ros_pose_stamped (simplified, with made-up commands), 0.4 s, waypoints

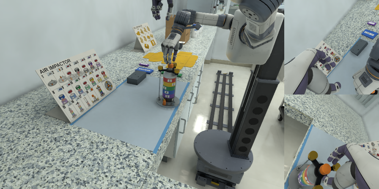R 459 263 261, 0 0 -100, 42 91 0, 38, tips 16 21 125, 24 73 125, 6 74 125, -10 42 58, -22 41 53. L 514 282 477, 0 0 -100, -88 47 0, 40, tips 15 -19 124, 24 -74 125, 6 -74 125, -10 -40 66, -21 -39 60. Base. Camera 390 1183 567, 21 -84 -49, -97 -24 0
right_pose: {position: {x: 0.4587, y: 0.2634, z: 0.2615}, orientation: {x: 0.214, y: 0.977, z: 0.001, w: 0.002}}
right_gripper: {position: 0.0377}
right_thumb: {thumb_x: 0.0158, thumb_y: 0.0206, thumb_z: 0.1246}
right_index: {index_x: 0.0238, index_y: 0.0726, index_z: 0.1251}
right_middle: {middle_x: 0.0063, middle_y: 0.0741, middle_z: 0.1253}
right_ring: {ring_x: -0.0101, ring_y: 0.0417, ring_z: 0.0579}
right_little: {little_x: -0.0220, little_y: 0.0409, little_z: 0.0526}
left_pose: {position: {x: 0.5138, y: 0.2817, z: 0.4766}, orientation: {x: 0.514, y: -0.858, z: 0.001, w: 0.000}}
left_gripper: {position: 0.0401}
left_thumb: {thumb_x: 0.0153, thumb_y: -0.0191, thumb_z: 0.1245}
left_index: {index_x: 0.0239, index_y: -0.0740, index_z: 0.1253}
left_middle: {middle_x: 0.0058, middle_y: -0.0743, middle_z: 0.1255}
left_ring: {ring_x: -0.0096, ring_y: -0.0405, ring_z: 0.0657}
left_little: {little_x: -0.0211, little_y: -0.0388, little_z: 0.0599}
base: {forward: 0.0000, left: 0.0000, turn_left: 0.000}

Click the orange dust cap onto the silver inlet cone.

right_pose: {position: {x: 0.4862, y: 0.1942, z: 0.2812}, orientation: {x: 0.214, y: 0.977, z: 0.000, w: 0.001}}
right_gripper: {position: 0.0418}
right_thumb: {thumb_x: 0.0154, thumb_y: 0.0177, thumb_z: 0.1245}
right_index: {index_x: 0.0237, index_y: 0.0751, index_z: 0.1250}
right_middle: {middle_x: 0.0063, middle_y: 0.0761, middle_z: 0.1252}
right_ring: {ring_x: -0.0102, ring_y: 0.0404, ring_z: 0.0628}
right_little: {little_x: -0.0220, little_y: 0.0410, little_z: 0.0568}
left_pose: {position: {x: 0.5140, y: 0.2814, z: 0.4765}, orientation: {x: 0.514, y: -0.858, z: 0.001, w: 0.001}}
left_gripper: {position: 0.0402}
left_thumb: {thumb_x: 0.0156, thumb_y: -0.0192, thumb_z: 0.1245}
left_ring: {ring_x: -0.0097, ring_y: -0.0406, ring_z: 0.0657}
left_little: {little_x: -0.0208, little_y: -0.0387, little_z: 0.0600}
base: {forward: 0.0000, left: 0.0001, turn_left: 0.000}
